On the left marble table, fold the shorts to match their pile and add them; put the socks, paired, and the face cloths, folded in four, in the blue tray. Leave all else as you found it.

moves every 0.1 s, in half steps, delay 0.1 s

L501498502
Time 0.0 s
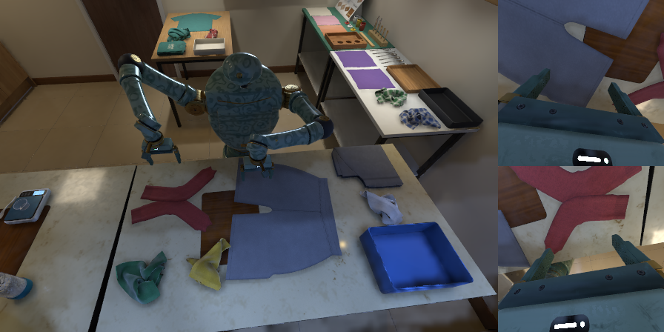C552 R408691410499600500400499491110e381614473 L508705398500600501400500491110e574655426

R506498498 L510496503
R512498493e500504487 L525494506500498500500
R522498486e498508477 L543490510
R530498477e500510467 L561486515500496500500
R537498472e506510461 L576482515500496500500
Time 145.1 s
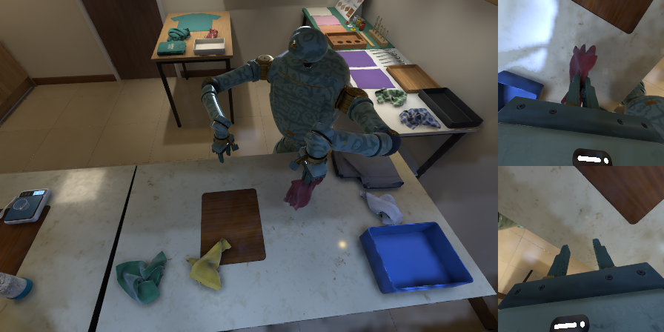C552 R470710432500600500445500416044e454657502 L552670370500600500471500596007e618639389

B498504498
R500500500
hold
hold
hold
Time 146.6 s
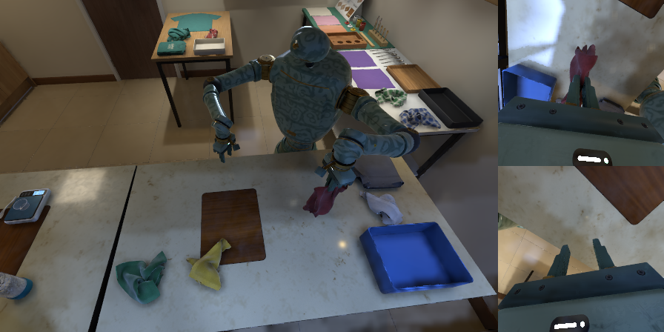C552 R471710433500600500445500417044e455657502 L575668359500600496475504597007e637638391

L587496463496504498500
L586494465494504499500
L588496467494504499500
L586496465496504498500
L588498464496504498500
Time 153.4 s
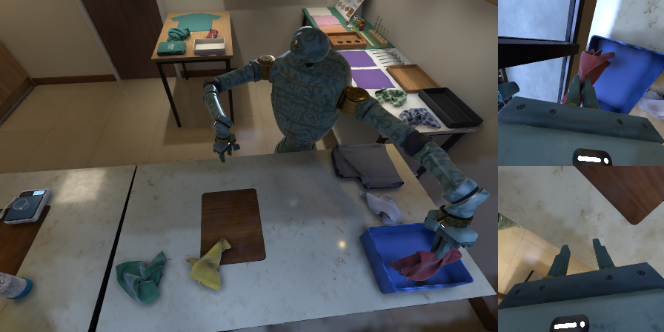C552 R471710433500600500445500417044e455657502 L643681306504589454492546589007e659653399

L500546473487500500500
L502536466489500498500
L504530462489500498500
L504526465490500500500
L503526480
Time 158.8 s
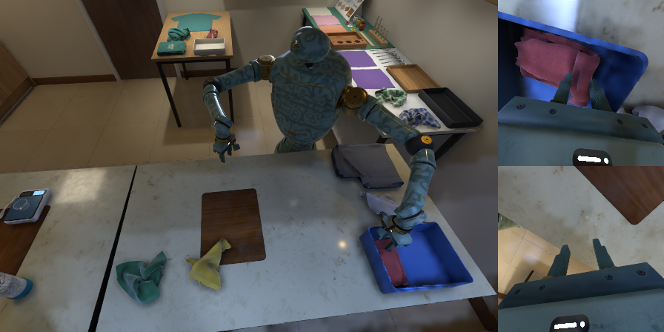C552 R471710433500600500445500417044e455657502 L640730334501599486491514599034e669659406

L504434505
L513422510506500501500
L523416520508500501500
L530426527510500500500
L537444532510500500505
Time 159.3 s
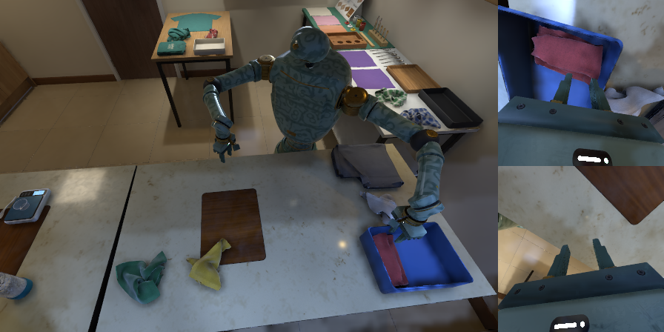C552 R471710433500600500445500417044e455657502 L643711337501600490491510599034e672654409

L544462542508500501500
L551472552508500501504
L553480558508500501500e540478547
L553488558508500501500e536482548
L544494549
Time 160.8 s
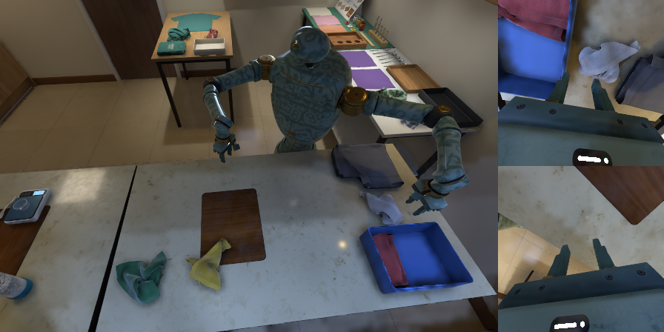C552 R471710433500600500445500417044e455657502 L667708364500600502492498600043e689643434

L534552562506502501500
L527552547506504501500
L521552534
L514550522503502500500
L511550514
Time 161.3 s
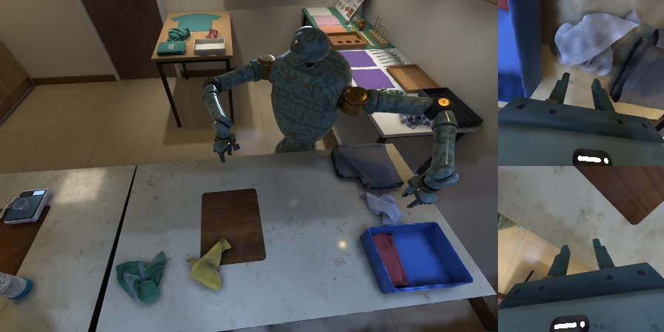C552 R471710433500600500445500417044e455657502 L674721377499600506494494600043e692643440

L509550508
L508550507
L504540505e498516491
L501528502
L500514500
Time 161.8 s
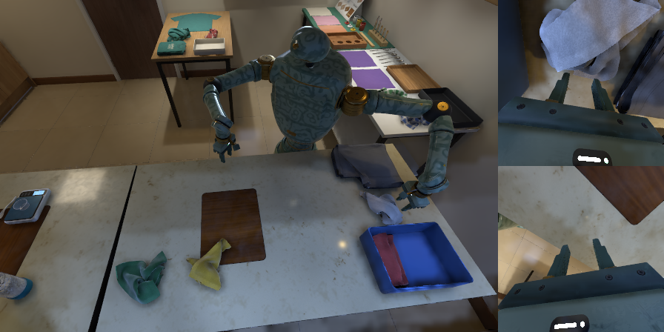C552 R471710433500600500445500417044e455657502 L676735380499600507495493600043e691647438

hold
hold
hold
L501508502
L501518504
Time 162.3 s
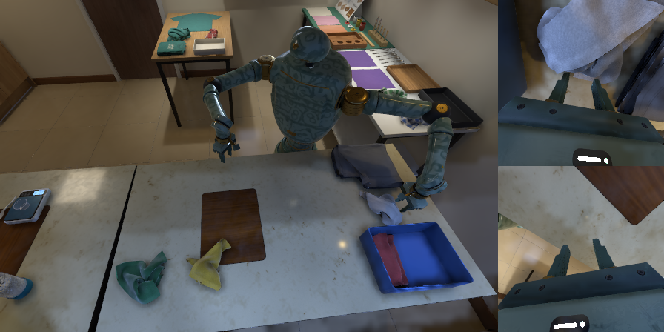C552 R471710433500600500445500417044e455657502 L676736379499600507495493600043e691647438

L501526504
L501528504500500500497
L502524503
L501518502
L500512500
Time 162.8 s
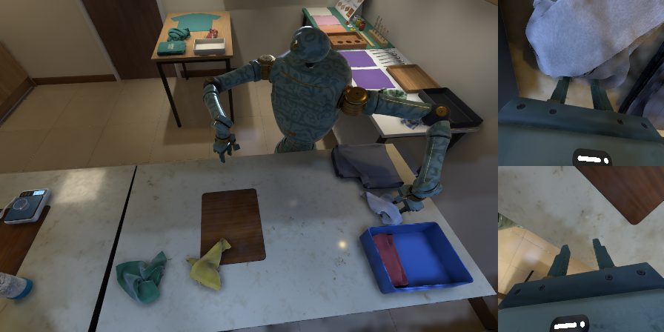C552 R471710433500600500445500417044e455657502 L677743380499600507495493600040e690648435

L500506500
hold
L500504500500500500503
hold
hold
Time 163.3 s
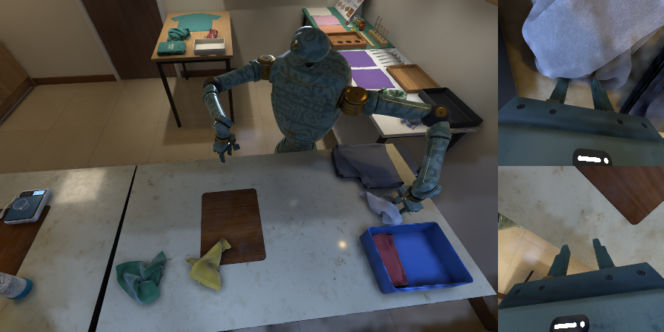C552 R471710433500600500445500417044e455657502 L677744380499600507495493600043e690648435

L501502502500500500497
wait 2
L500502500499500498496
L500502500499500498490
L500502503
L500504503498500501494
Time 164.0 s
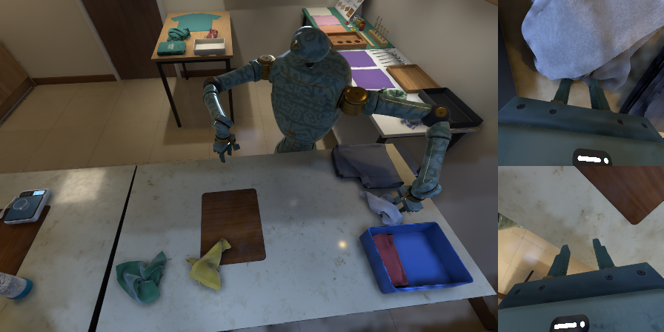C552 R471710433500600500445500417044e455657502 L676744380499600507494493600033e690648435

L501502504
L501502504500500500492
L499504506
L499504506500500500493
L500502507
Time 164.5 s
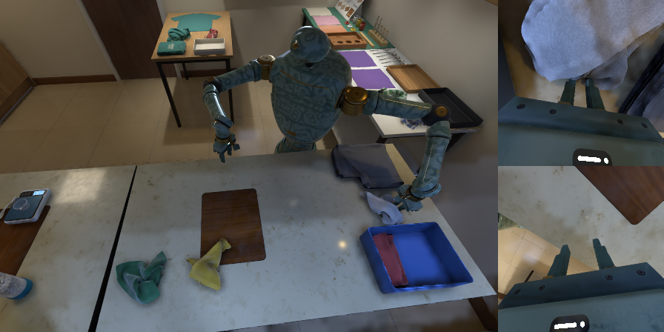C552 R471710433500600500445500417044e455657502 L676744381499600507495493600013e690648436

L501504504500500500495
L501504504
L499500506
L500500507
L499500506
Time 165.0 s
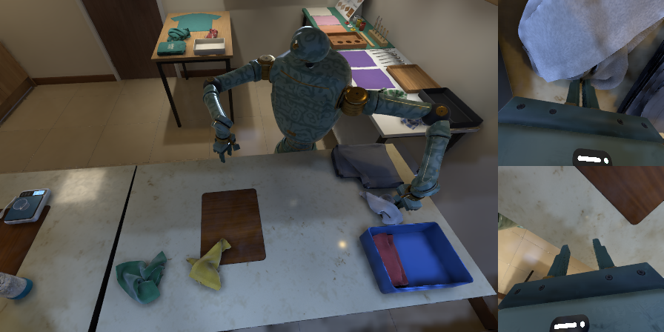C552 R471710433500600500445500417044e455657502 L676744383499600507494493600007e691648437

hold
hold
hold
L500492500499500498500
L502482499497500500500
L500470497497500500500
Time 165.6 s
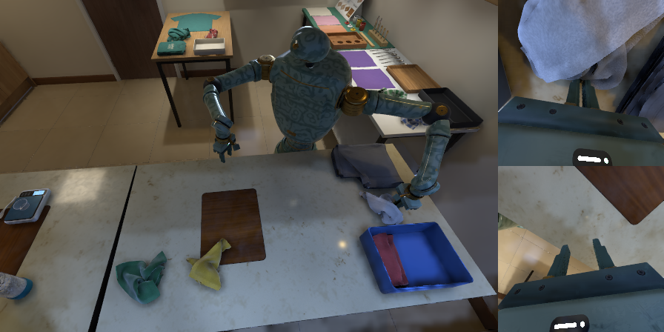C552 R471710433500600500445500417044e455657502 L676743383499600507494493600007e691647438

L499462496497500500500e506496518
L496454495494500499500
L495446494494500499500
L494442495496500501500
L492440493496500501500
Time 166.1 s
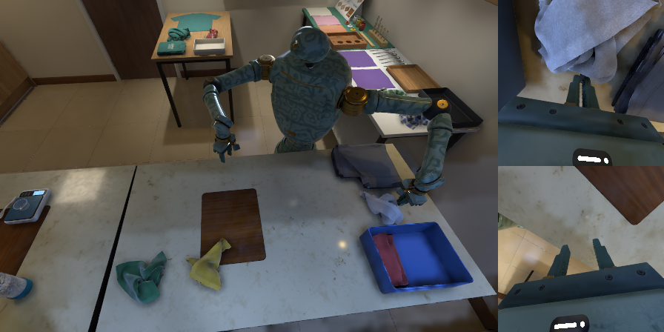C552 R471710433500600500445500417044e455657502 L676731381500600502495498600007e693644444

L492438493494500499500
L491434494494500499500e504488522
L490430493493500500500e504490522
L487426492493500500500e502486519
L484424492492500499500
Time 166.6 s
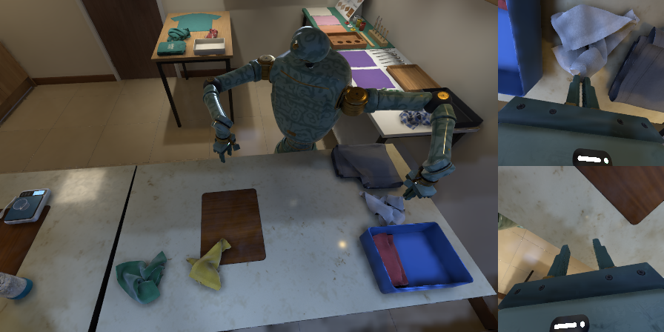C552 R471710433500600500445500417044e455657502 L673713379500600496495504600007e693640449

L481422492492500499500
L480420493492500499500
L478418491490500500495e498482507
L477420492491500502500e497484502
L475420494493500500500e496480501
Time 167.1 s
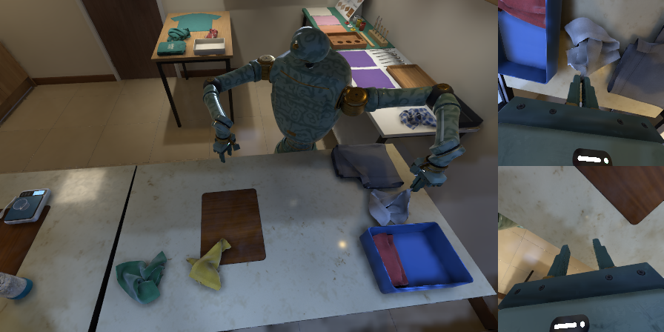C552 R471710433500600500445500417044e455657502 L668694377501599489495511599004e693635451

L474422495492500499500
L471424494490500500500
L469422496489502498500
L468420497486504498500
L463420498484504499500e493480498
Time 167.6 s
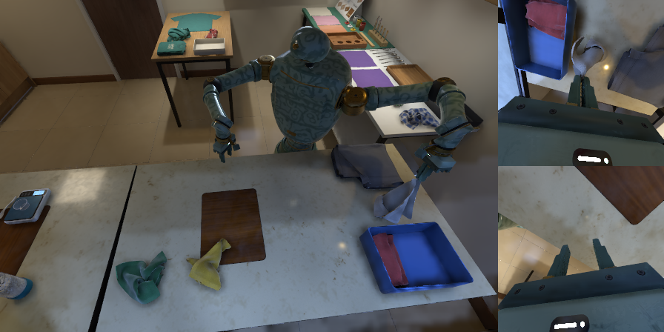C552 R471710433500600500445500417044e455657502 L660671375503598479496521598004e690627451

L460418497484504499500e491478494
L458426497486504498500e488474491
L452436496486504498500e487474490
L448452497486506501500
L445466496487508500500
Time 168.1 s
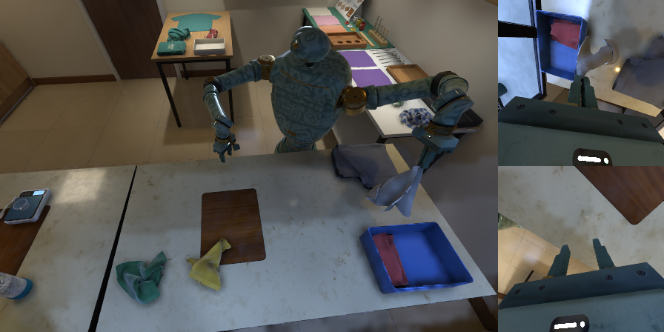C552 R471710433500600500445500417044e455657502 L648652374503594466500534594004e687620449

L441476494491510502500
L435482493492514503500
L430486493492516503500
L424486495492518503500
L418488494494518505500
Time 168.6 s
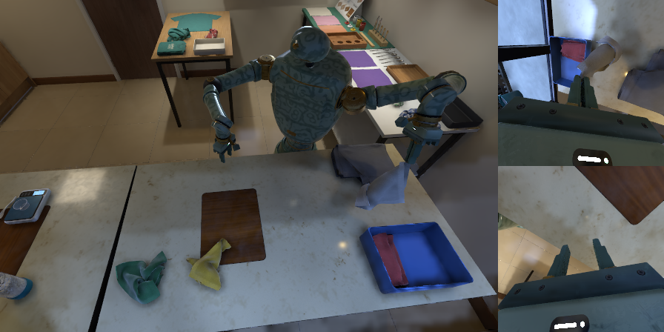C552 R471710433500600500445500417044e455657502 L631646373498591459510541591004e683617441

L414490492494516505500
L418492491494514505500e471488454
L424494492494514502500e471488462
L441496494494512502500
L455498496497508502500
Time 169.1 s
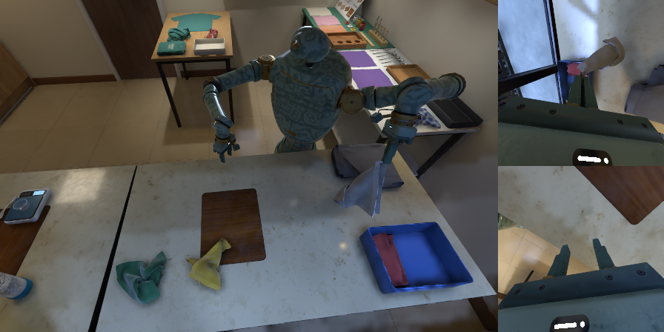C552 R471710433500600500445500417044e455657502 L610645371490589455521546586004e675612431

L476498498
L493498500498502501500
hold
hold
hold
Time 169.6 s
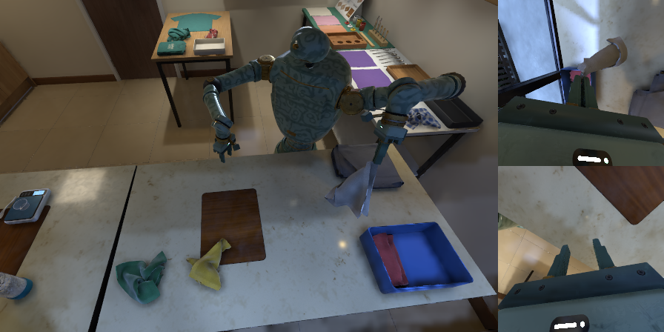C552 R471710433500600500445500417044e455657502 L605644370488588454522547585004e674611430

hold
hold
hold
hold
L503500500
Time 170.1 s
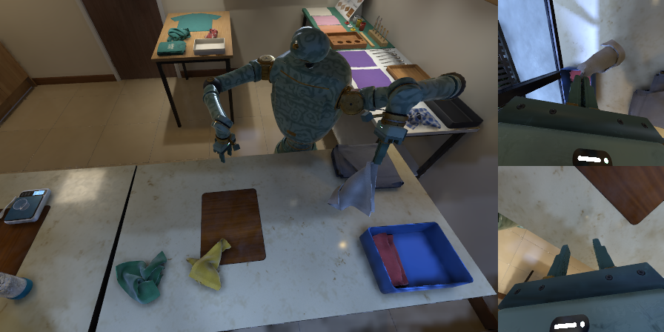C552 R471710433500600500445500417044e455657502 L605644370488588454522547585004e674611430

L512502499500498500500
L522508496498494501500
L532514493496490501500e522530499
L540522490496488501500e525542496
L543532488494488499500e525554494
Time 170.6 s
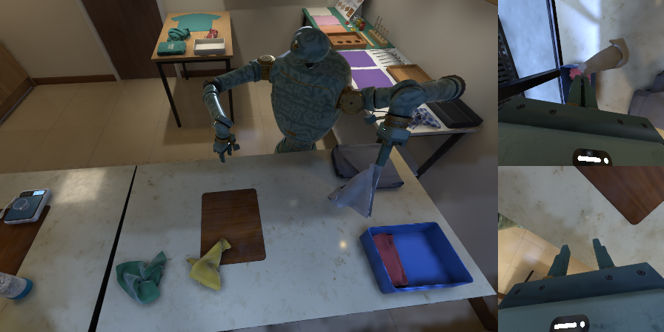C552 R471710433500600500445500417044e455657502 L610647369490587452518549585004e678618430

L538542487494488499500e524566485
L525546486493488500500e518578474
L509546488493492500500e507586462
L492542489493496500500e495584456
L477534490493500500500e484572455
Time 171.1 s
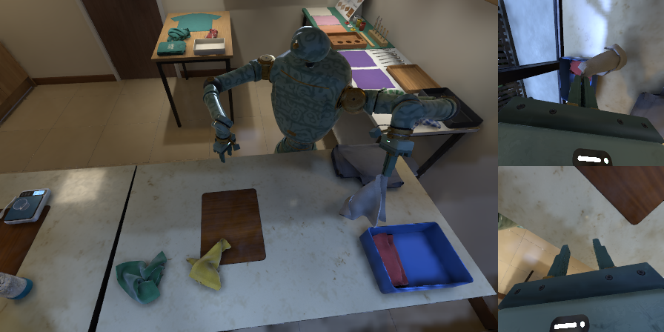C552 R471710433500600500445500417044e455657502 L616658365493584447510554584004e682639422

L466526491493502500500e475558454
L455520494493506500500e470544453
L445512493493508500500e463536453
Re500498503 L436502495493508500500e456524451
L436492498493508500500e454510452
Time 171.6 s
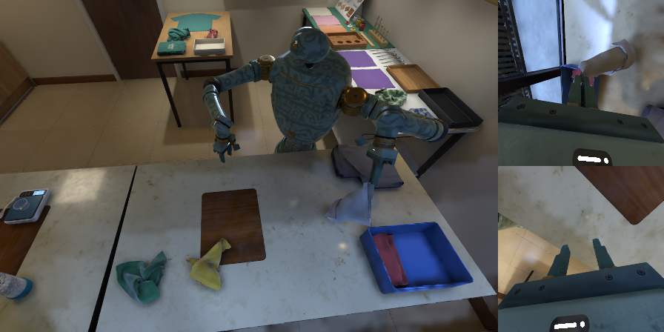C552 R471710433500600500445500417044e455657502 L607664363491581442513558580004e675649412

L433482500491510502500e452502456
L440478503494510502500e455494464
L450476503494508502500e461486472
L461474504494506502500e470482480
L469478506496504501500e475486484
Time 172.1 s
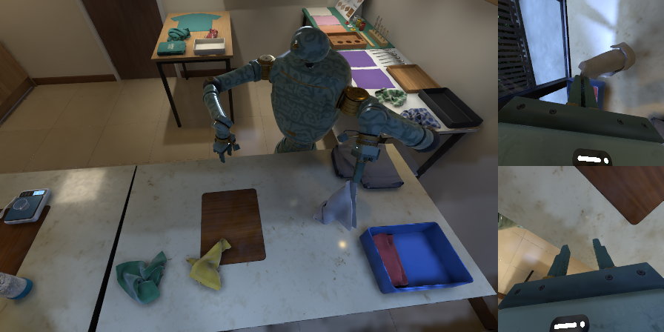C552 R471710433500600500445500417044e455657502 L590660363485578439518563575004e662648401

L478484504498504501500e483486490
L487492502
hold
hold
hold
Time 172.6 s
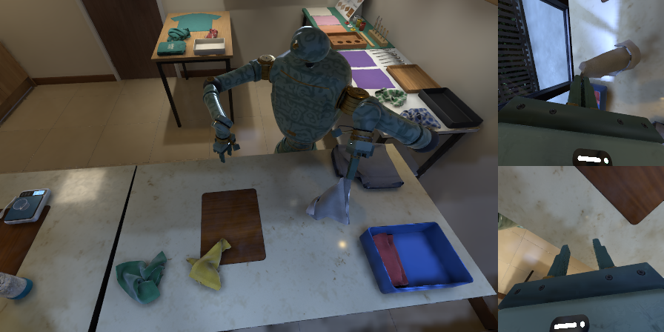C552 R471710433500600500445500417044e455657502 L585657364483577438520564574004e659646399

L501498502
hold
L500498500 B500499501
L497498500 B500499502
L494498499499502498500 B500498504
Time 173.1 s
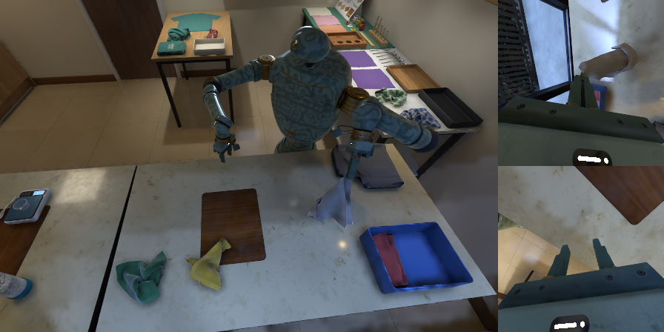C552 R471710433500600500445500416044e455657502 L585657364483577438519564574004e659646400

L493498498 B500498505
L490500497498504501500 B500497507
L489500498 B500497508
L488498497500504500500 B500496509
L486498495500504500500 B500495509
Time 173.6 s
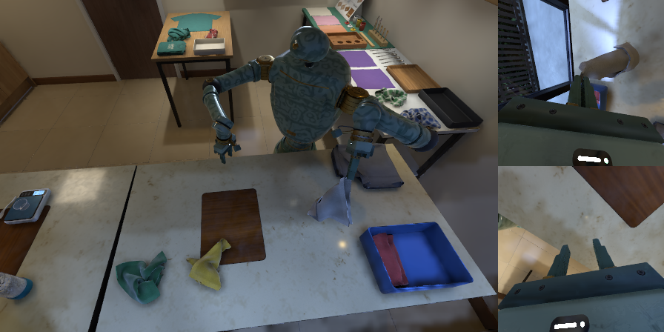C552 R472710431500600500447500415044e454657500 L585657364483576438519564574004e659647401

L485498494500506500500 B501494511
L484498495 B501494512
L481498494498506501500 B500494513
L480498493498506501500 B500493514
L480498493500506500500 B500493516
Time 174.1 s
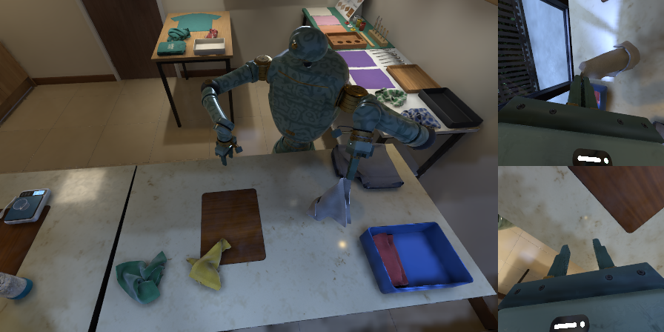C552 R473710428500600500451500413044e452657496 L585657363483577438520564574004e659647405

L477498492500508500500 B501492517
L476498491497508500500 B501492517
L473498490497508500500 B501491518
L473498490500508500500 B500491519
L473498490500508500500 B500490520
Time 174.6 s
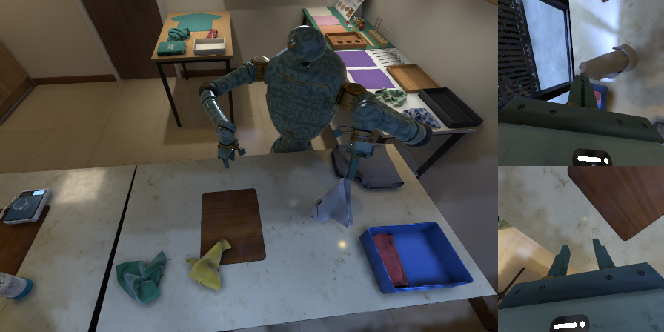C552 R476710423500600500456500410044e451657491 L585657363483576438520564574004e658648408

L471498492500508500500 B500490521
L470498490498508501500 B501490522
L469498488498510501500 B501490522
L469500488500510500500 B501489523
L467498490500510500500 B501489523
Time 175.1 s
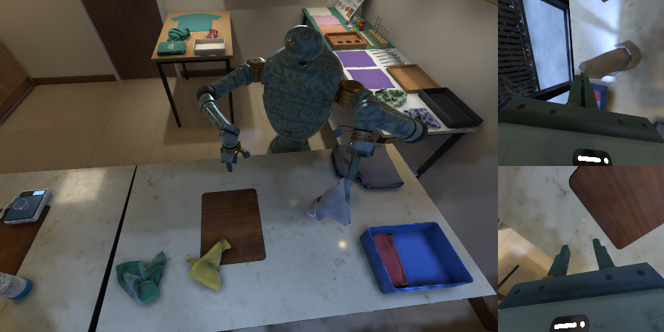C552 R480710418500600500464500407044e449657481 L586657363483577438520564574004e656648414

L466496488498510501500 B501489524
L466498488498510501500 B500488524
L466500488497510500500 B500488525
L464498489499510498500 B501488525
L463498488500510500500 B501488525
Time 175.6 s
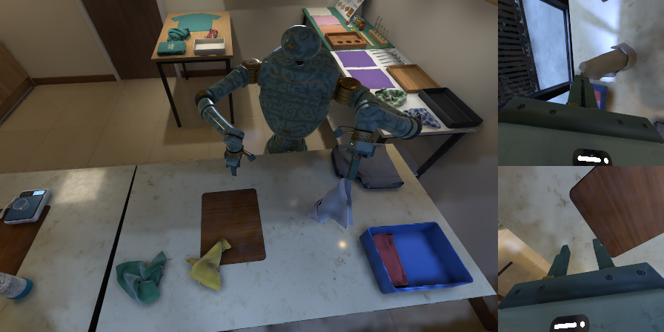C552 R485710412500600500472500404044e448657473 L586657363483576438520564574004e654649420

L464498485500510500500 B501488525
L463498488498510501500 B501488525
L464498489498510501500 B501488525
L466500488500510500500 B500488526
L465498486500512500500 B501488526
